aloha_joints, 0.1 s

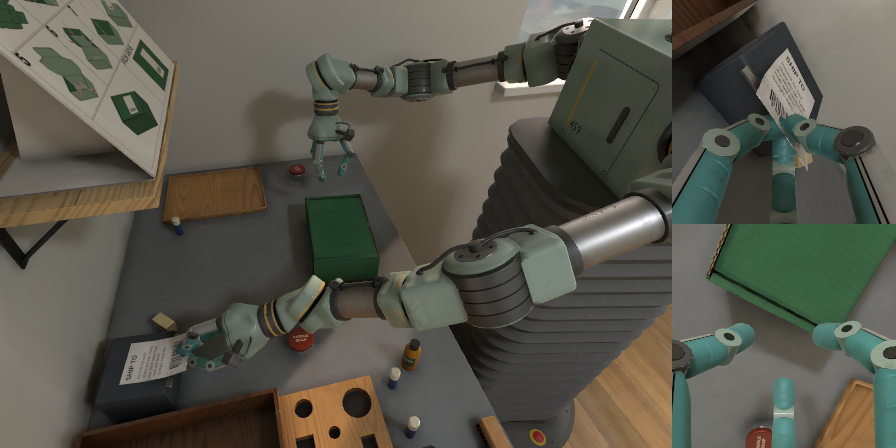R joints 61 32 -49 76 115 -124 71, 578 -218 140, -3 24 -97, 99 10 -1, 50, tips 0 -33 147, 29 17 147, -28 16 147. L joints 73 18 -116 43 9 -37 -52, 824 258 92, 92 13 -37, 37 5 93, 0, tips 0 8 147, 6 -3 147, -6 -4 146. Torso joints 446. Base. Camera 589 594 696, -3 -74 -67, -100 3 2
[1.269, 0.307, -2.033, 0.747, 0.154, -0.647, -0.899, 0.00, 0.000, 0.008, 0.147, 0.006, -0.003, 0.147, -0.006, -0.004, 0.146, 1.062, 0.559, -0.847, 1.329, 2.012, -2.160, 1.235, 0.35, 0.000, -0.033, 0.147, 0.029, 0.017, 0.147, -0.028, 0.016, 0.147, 0.446, 0.000, 0.000, 0.000]

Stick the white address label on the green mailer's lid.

[1.326, 0.393, -2.026, 0.974, 0.200, -0.803, -0.882, 0.03, 0.000, -0.006, 0.139, -0.013, 0.007, 0.135, 0.009, 0.005, 0.135, 1.062, 0.559, -0.847, 1.328, 2.012, -2.160, 1.235, 0.35, 0.000, -0.033, 0.147, 0.028, 0.017, 0.147, -0.028, 0.017, 0.147, 0.446, 0.000, 0.000, 0.000]
